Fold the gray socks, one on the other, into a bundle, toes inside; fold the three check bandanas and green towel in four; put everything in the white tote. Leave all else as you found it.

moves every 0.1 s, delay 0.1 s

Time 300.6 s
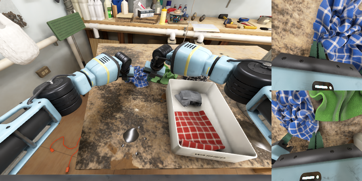C547 R520609375482595526595524481002e578546301 L483618387500593538600500501004e442560301 E500547

hold
hold
hold
R501496500499503499500 L497497498
R503491498498506498500 L494489496
R504486497497508498500 L491478495
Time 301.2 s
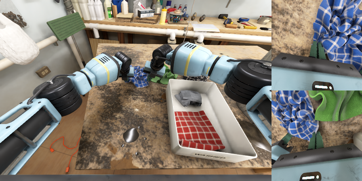C547 R520608375483595526595523478002e577544301 L482617386500593538600500501003e439559301 E500547

R505483495497510497500 L490472493499500500500
R504481495496511497500 L490470492
R503480495496511497500 L490471491
R503479494495510498500 L490472490499500500500
R502478494495509499500 L490471490
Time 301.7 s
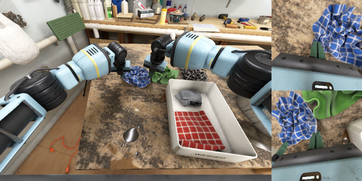C547 R522598372492597522590516459002e576538301 L476602382500593537600500501003e427553302 E500547

R502478493495509499500 L490471490e482484499
R502477493495509499500 L489472489499500500500
R501476493495509499500 L489472489
R501476493495509499500 L489472488499500500500
R501475492495509499500 L489471488499500500500
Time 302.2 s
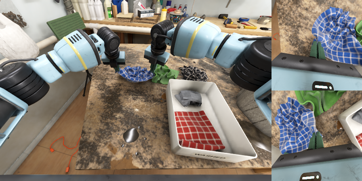C547 R523587369497599515583511445002e574532301 L471588377500593536600500501003e420547301 E500547

R502474492495510498500 L489472487
R501474492495509498500 L490473486499500500500
R501474492495509499500 L491472486
R501475490495509499500 L492472486499500500500e489484496
R501475490495509499500 L492473486
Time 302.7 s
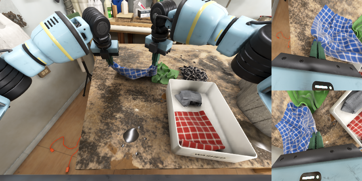C547 R524573365501600506572503431002e570525300 L466572370500594535600500500003e412541299 E500547

R501475490495509499500 L493473485499500500500
R501475489496509499500 L494475484
R501476488496509499500 L494475484
R501476488497509500500 L496475484499500500500
R501476487499508503500 L497475483
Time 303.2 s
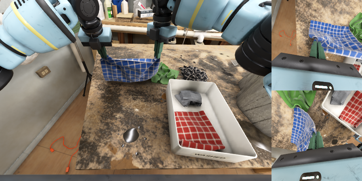C547 R524558358503600497558496419002e567518298 L462557360500594534600500500003e406533296 E500547

R501476486500508504500 L497475482499500501500e494484495
R501477484500508504500 L497475481499500501500e493477493
R500477482501508504500 L496476480e491476491
R500476480501508504500 L496476479499500500500
R501478479501508504500e521486490 L497478478498500500500e493478489
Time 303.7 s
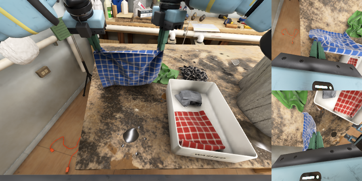C547 R525545350495600498546500411002e577511295 L460543350499594533600501500003e402523293 E500547

R501478478501508504500 L497478478e492472487
R501477476501508504500 L498477477e491470484
R501477474501508504500 L498478476499500500500e491475484
R502478474501508504500 L498478476e494478486
R502478473500508505500 L498478475499500500500e494479485
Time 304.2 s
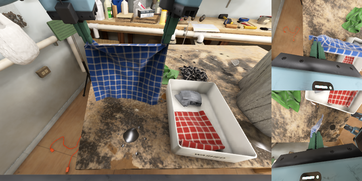C547 R525533337487599502532506405002e588505288 L459531337500595532600500500003e397509285 E500547

R502478474500508504500 L499479475499500500500e495481486
R501482478501507503500 L499484479e497487490
R501487484501505502500 L499488486
R501494492 L499494493
hold
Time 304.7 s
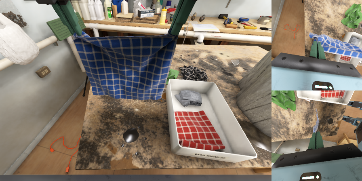C547 R525523325481598505520509402002e595501283 L459522327500595531600500501003e396502280 E500547

hold
hold
hold
hold
hold
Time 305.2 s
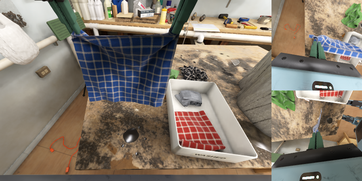C547 R525523325481598505520509402002e595501283 L459522326500595531600500501003e396502280 E500547

hold
hold
hold
hold
hold
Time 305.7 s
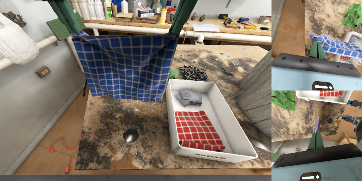C547 R525523325481598505520509402002e594501283 L459522326500595531600500501003e396502280 E500547

hold
hold
hold
hold
hold
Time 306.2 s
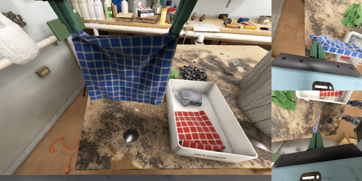C547 R525523325481598505520509402002e594501283 L459522326500595531600500501003e396502280 E500547

hold
hold
hold
hold
hold
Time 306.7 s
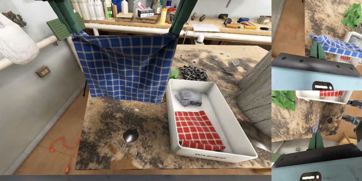C547 R525523325481598505520509402002e594501283 L459522326500595531600500501003e396502280 E500547

hold
hold
hold
hold
hold
